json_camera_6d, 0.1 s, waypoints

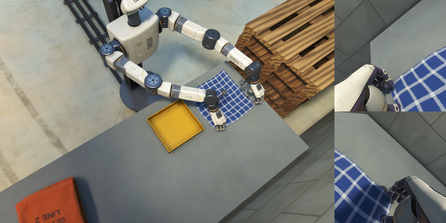R 307 68 1254, -2 40 92, 62 73 -31, 40, tips 15 19 124, 21 74 126, 4 74 125, -13 75 122, -28 77 109. L 547 -81 1324, -2 41 91, -62 -72 31, 40, tips 15 -19 125, 21 -74 125, 4 -75 125, -13 -75 122, -28 -77 109. Base. Camera 2006, 2 -40 -91
{"right": {"position": [0.307, 0.068, 1.254], "rotation": [0.788, -0.557, 0.263, 0.616, 0.726, -0.305], "gripper": 0.040, "thumb": [0.015, 0.019, 0.124], "index": [0.021, 0.074, 0.126], "middle": [0.004, 0.074, 0.125], "ring": [-0.013, 0.075, 0.122], "little": [-0.028, 0.077, 0.109]}, "left": {"position": [0.547, -0.081, 1.324], "rotation": [-0.785, 0.559, -0.267, -0.619, -0.723, 0.306], "gripper": 0.040, "thumb": [0.015, -0.019, 0.125], "index": [0.021, -0.074, 0.125], "middle": [0.004, -0.075, 0.125], "ring": [-0.013, -0.075, 0.122], "little": [-0.028, -0.077, 0.109]}, "base": [0.000, 0.000, 0.000]}

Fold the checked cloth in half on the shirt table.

{"right": {"position": [0.307, 0.069, 1.254], "rotation": [0.792, -0.554, 0.258, 0.611, 0.728, -0.310], "gripper": 0.040, "thumb": [0.015, 0.020, 0.124], "index": [0.021, 0.074, 0.126], "middle": [0.003, 0.074, 0.126], "ring": [-0.013, 0.073, 0.122], "little": [-0.028, 0.077, 0.109]}, "left": {"position": [0.546, -0.081, 1.323], "rotation": [-0.784, 0.562, -0.264, -0.621, -0.723, 0.303], "gripper": 0.040, "thumb": [0.015, -0.019, 0.125], "index": [0.021, -0.075, 0.125], "middle": [0.004, -0.074, 0.125], "ring": [-0.013, -0.074, 0.122], "little": [-0.028, -0.077, 0.109]}, "base": [0.000, 0.000, 0.000]}
